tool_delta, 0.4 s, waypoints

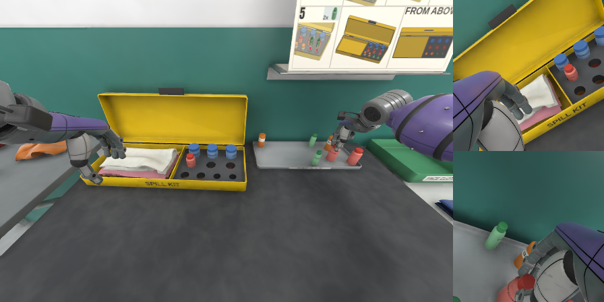R 426 342 473, 0 100 1, 36 -1 93, 17, tips 15 31 124, 24 61 126, 6 64 125, -10 41 57. L -253 223 238, 0 100 0, -1 0 -100, 60, tips 15 -9 124, 21 -84 125, 4 -84 125, -13 -85 121. Base. Head 0 38. Camera 416, 0 62 79, 100 0 0

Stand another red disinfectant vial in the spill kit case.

R500494479500500500485t501508498i499496499m500495498r500500499 L500500500500500500501t500500500i500500500m500500500r500500500
